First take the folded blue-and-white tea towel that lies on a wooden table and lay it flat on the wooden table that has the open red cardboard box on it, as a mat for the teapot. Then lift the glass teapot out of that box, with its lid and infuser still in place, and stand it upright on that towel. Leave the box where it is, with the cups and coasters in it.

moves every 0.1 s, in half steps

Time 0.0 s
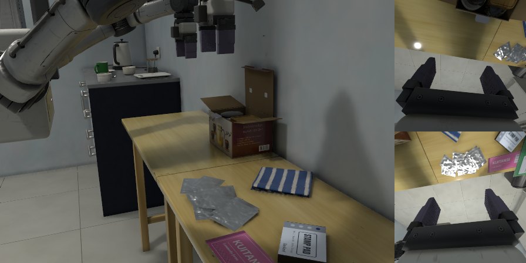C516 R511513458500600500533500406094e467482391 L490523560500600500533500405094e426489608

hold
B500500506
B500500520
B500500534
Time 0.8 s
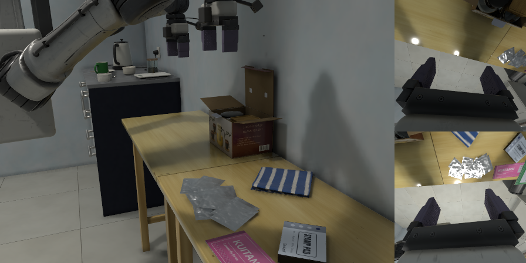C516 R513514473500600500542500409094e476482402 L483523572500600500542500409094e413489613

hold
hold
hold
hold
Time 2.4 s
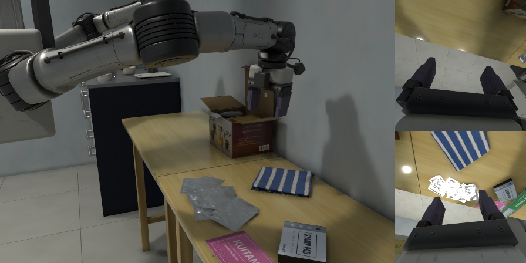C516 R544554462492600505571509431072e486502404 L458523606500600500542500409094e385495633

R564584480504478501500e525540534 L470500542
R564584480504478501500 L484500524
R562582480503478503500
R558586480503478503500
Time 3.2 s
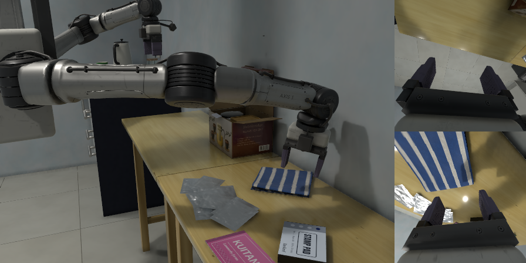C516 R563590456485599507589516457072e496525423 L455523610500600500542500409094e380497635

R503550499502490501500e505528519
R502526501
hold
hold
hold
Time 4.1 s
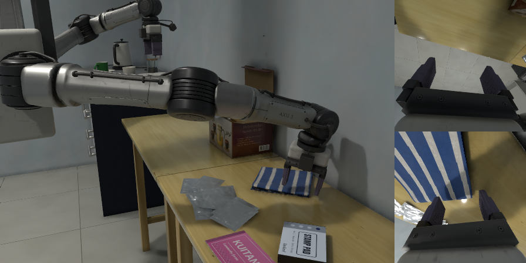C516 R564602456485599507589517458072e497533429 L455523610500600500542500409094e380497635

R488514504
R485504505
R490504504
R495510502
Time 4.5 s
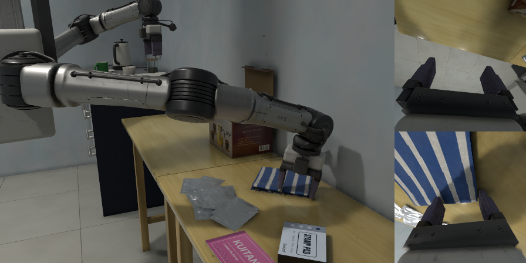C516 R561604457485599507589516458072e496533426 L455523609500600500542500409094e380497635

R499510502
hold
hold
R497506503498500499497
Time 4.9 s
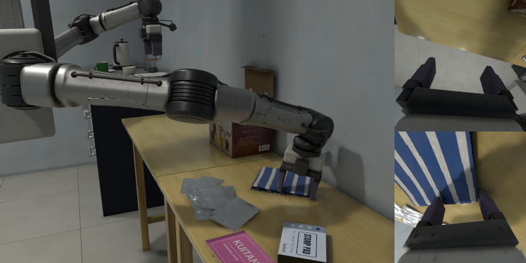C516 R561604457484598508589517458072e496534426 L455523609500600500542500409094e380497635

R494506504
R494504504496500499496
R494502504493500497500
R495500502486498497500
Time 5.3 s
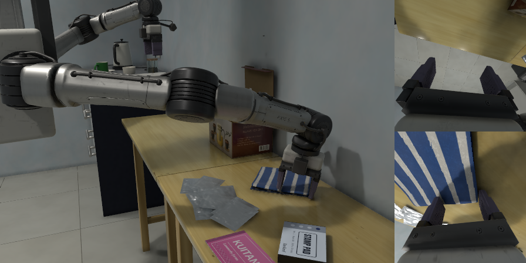C516 R561604458485599505589515458072e496533425 L455523609500600500542500409094e380497635

R495500502480498496500
R497498503475498497500
R497498503474498496497
R497498503474498496500e505486530
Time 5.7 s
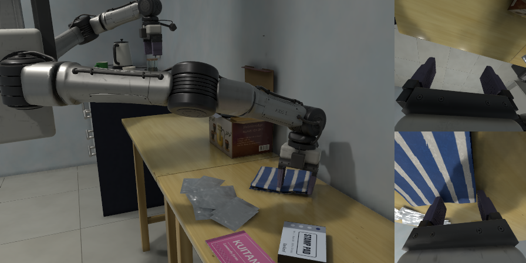C516 R561602458488599489590506457066e497530429 L455523610500600500542500409094e380497635

R496498505472498495497
R494498504474500496500
R494500504480500496497
R495502502488500497500
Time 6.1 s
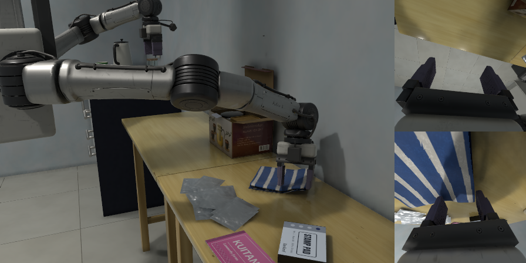C516 R561601458491596473590496457060e497528434 L456523610500600500542500409094e380496635

R497504501494500500497e500512504
hold
R497506501498500499497
hold
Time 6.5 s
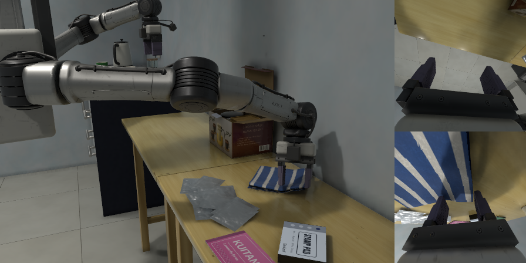C516 R561601458491595470590495457054e497529435 L455523610500600500542500409094e380497635

R497506501500500500497
hold
hold
R499484491501500498493
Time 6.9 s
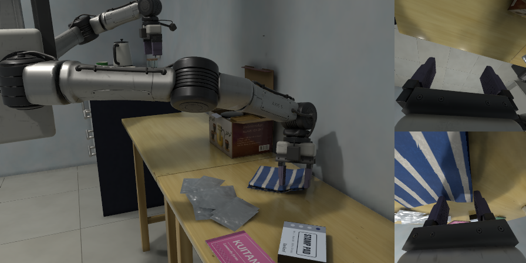C516 R561601458491595470590495457053e498529435 L455523610500600500542500409094e380497635

R503462482503502497500
R504440478506512496500
R503432482506522496500
R499422487505532498500
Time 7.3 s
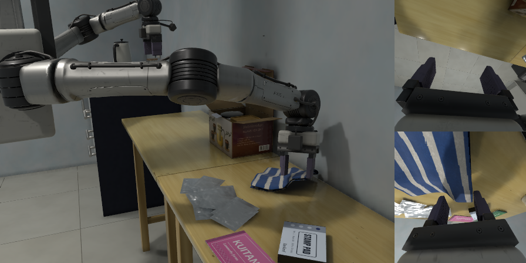C516 R561592455491596473588495452052e497523428 L455523610500600500542500409094e380497635

R496418490505536498500e491454475
R492416493506538496500e490452472
R489420496506538496500e490456472
R479430504506538496500e488462470
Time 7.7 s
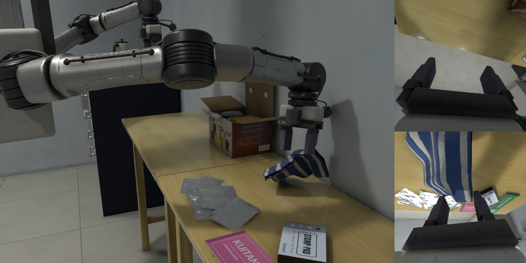C516 R559573453488597481570495428052e495514422 L455523610500600500542500409094e380496635

R466440514503538497500e487466469
R448454529503536497500e484468464
R431464543503536499500e484468465
R418476553501538498500
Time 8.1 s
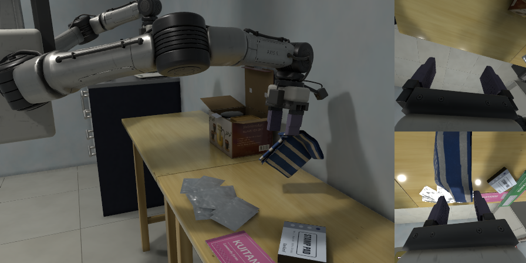C516 R549563458486598487548495412052e492506415 L455523610500600500542500409094e380497635

R411484561501538498500
R409490565503538499500
R409490567503538499500e491480490
R411490568503538499500e493478497
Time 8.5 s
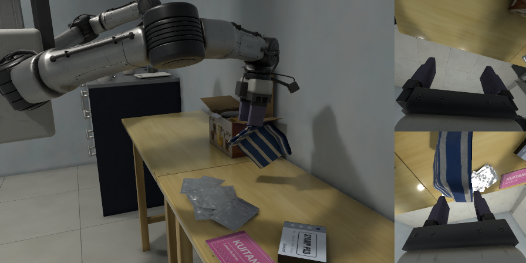C516 R530560471485598491522495403052e489502411 L455523610500600500542500409094e380497635

R412490568501536498500e496480505
R417492572501538498500e501482518
R426494578501538496500e503478529
R443498572503538499500e506482535
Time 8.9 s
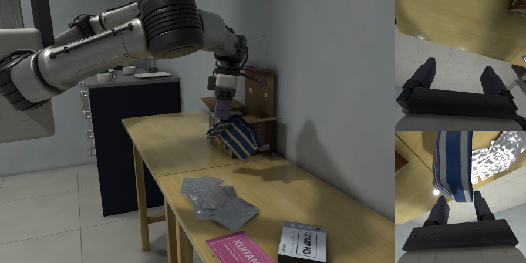C516 R513558486485599496494495400052e489498414 L455523610500600500542500409094e380496635

R461500560501538498500
R472500553501538498500
R474502554501538498500
R477504558501538498500
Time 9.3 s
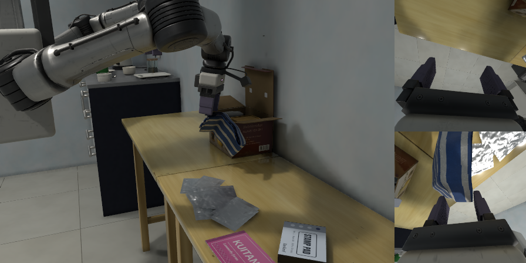C516 R506558498486599500467496406052e490495421 L455523610500600500542500409094e380497635

R481504559499538497500
R483506560499538497500e503484551
R484506561501538498500e503484553
R484506561501538498500e502488555
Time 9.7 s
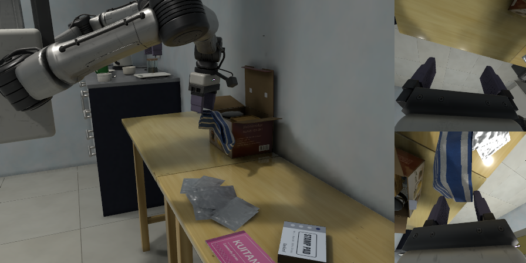C516 R502559511488599503442496418052e491493432 L455523610500600500542500409094e380496635

R483506560500538500500e500490554
R483506558498538499500
R483508558499538497500
R483514553499538497500
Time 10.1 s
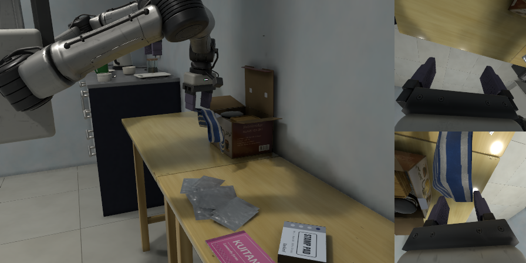C516 R499561522489599505424495435052e491491444 L455523610500600500542500409094e380497635

R480522546501538498500
R476532538501538498500
R473542530501538498500
R470548527500534500500e496500537
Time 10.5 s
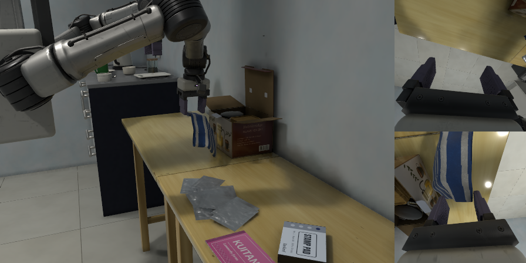C516 R493567532493599508408496462052e491491453 L455523610500600500542500409094e380497635

R465548527500528500500
R460552529500516500500
R454556533
R452556535e488508562
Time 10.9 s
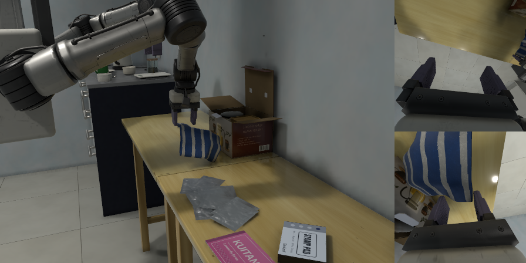C516 R485578538494599509403496474052e490493462 L455523610500600500542500409094e380497635

R454556533e472486575
R463552528e464478578
R469552524e466488575
R472550521e469498567
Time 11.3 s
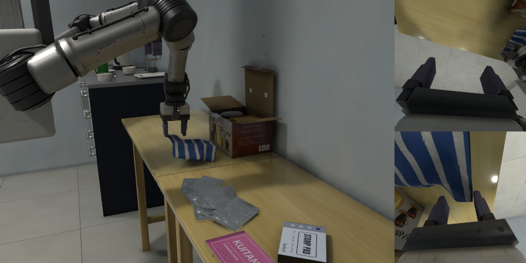C516 R477590544493599509404496474052e484491478 L455523610500600500542500409094e380496635

R473552519e470506564
R476548516e474510554
R480538513e478510543
R488522508
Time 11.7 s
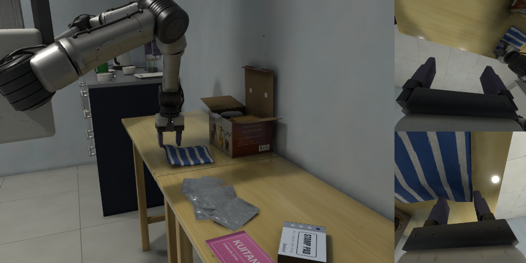C516 R472600548493599509404496474052e478493490 L455523610500600500542500409094e380497635

hold
hold
hold
R499500502500500500540
R499498502500500500540
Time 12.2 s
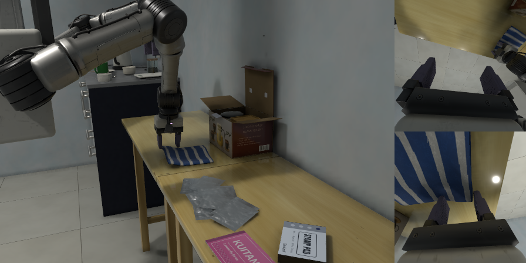C516 R471601548494599509403497474052e478493491 L455523610500600500542500409094e380497635

R499494502500500500540
R500488500501500503540
R504472500
R511452500502498501500
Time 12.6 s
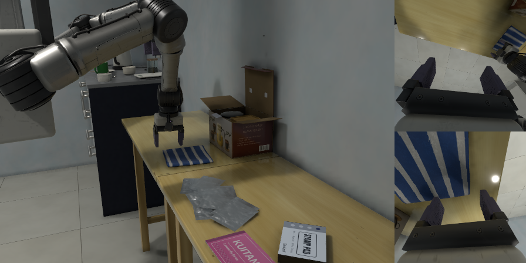C516 R471598549493599510403496474080e478491489 L455523610500600500542500409094e380497635

R525432503504496500500
R539420505506492500500
R556418505510490502500
R566422507511488504500
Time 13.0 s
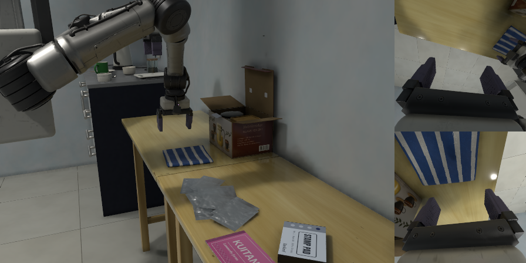C516 R479582550492599514405497469093e481486479 L455523610500600500542500409094e380497635

R574430508511488504500e526506446
R578438510514488503500e522512455
R584448512514488503500
R591460510512488503500
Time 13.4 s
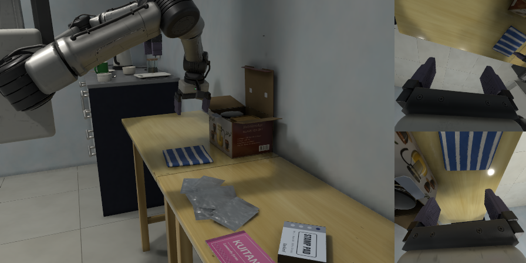C516 R495569551488597522408497460093e487489469 L455523610500600500542500409094e380497635

R597472511510488502500e526558483
R600482510510490502500
R601494510510492502500
R599500511508492501500
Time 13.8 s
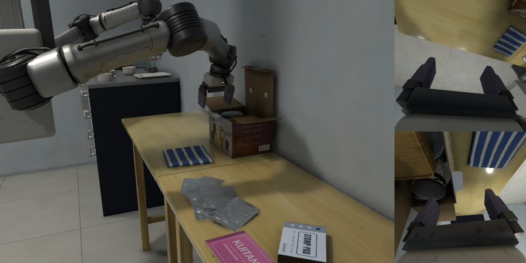C516 R516564553484595528411499453093e491502468 L455523610500600500542500409094e380497635

R592512511
R584518512503498499500
R564522508
R543518506
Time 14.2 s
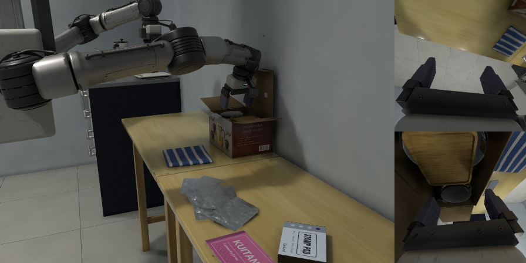C516 R534567555483594530413500451093e490515478 L455523610500600500542500409094e380497635

R522510504
hold
hold
hold
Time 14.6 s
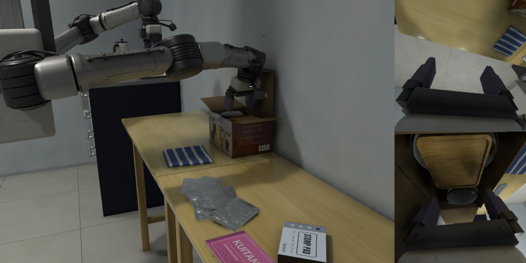C516 R537568556483594530413500451093e489517482 L455523610500600500542500409094e380497635

R497518507
R494536515
R492548520
R493544519
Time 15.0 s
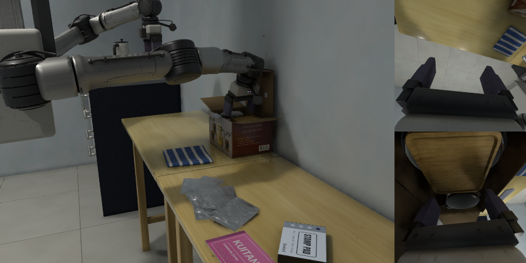C516 R536574558483594530413500451093e488522485 L455523610500600500542500409094e380497635

R494542515
R493538512
R494534510
R494530510
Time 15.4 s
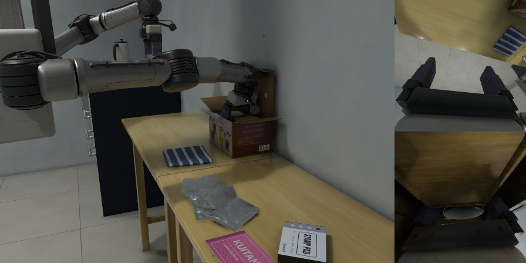C516 R534583561483594530413500451093e486527489 L455523610500600500542500409094e380497635

hold
R499506502
hold
hold
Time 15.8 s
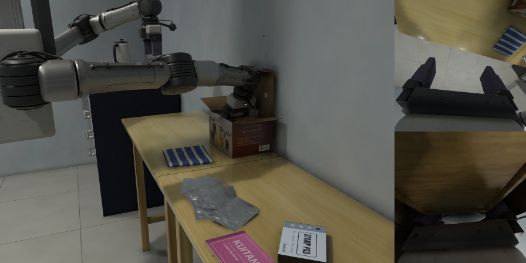C516 R534585562484594530413500451093e485529490 L455523610500600500542500409094e380497635

R500500500500500500467
hold
hold
hold
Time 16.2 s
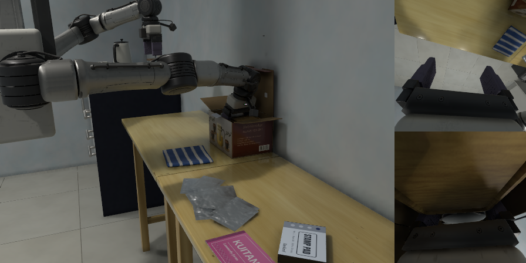C516 R534585562484594530413500451083e485529490 L455523610500600500542500409094e380497635

hold
hold
hold
hold
R497478501
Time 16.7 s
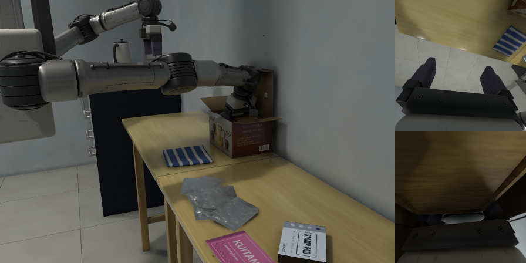C516 R534585562483594530413500451079e485529490 L455523610500600500542500409094e380497635

R497456503e505464493 Le500500500
R499438504e504456495
R499434502e505458493
R497432501e504458491
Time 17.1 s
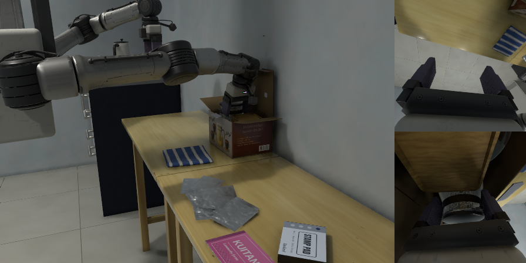C516 R533573562484594529413500452079e486522488 L455523610500600500542500409094e380497635

R497430501502500501500e501460492
R498430499e500462494
R498430499e498460495
R496430499
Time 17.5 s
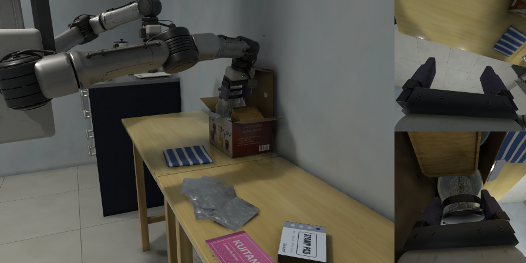C516 R532558562484594530413500451079e486513487 L455523610500600500542500409094e380497635

R491430494
R473438481502498501500
R454452464500494500500
R435472448500492500500
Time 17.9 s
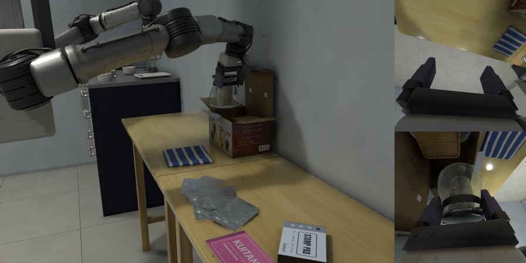C516 R525547557483594529414500449079e488502477 L455523610500600500542500409094e380497635

R424490437501490503500e518444395
R415500432501488503500e510450394
R412502428499488502500e504458403
R410504428500488500500e500466408
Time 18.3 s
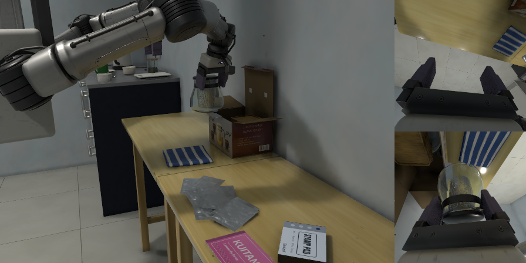C516 R508547543481594528418500443079e491491456 L455523610500600500542500409094e380497635

R412508428502488501500e497474415
R426532438501490503500e499490433
R442562451499492502500e505510455
R464586471e512530481
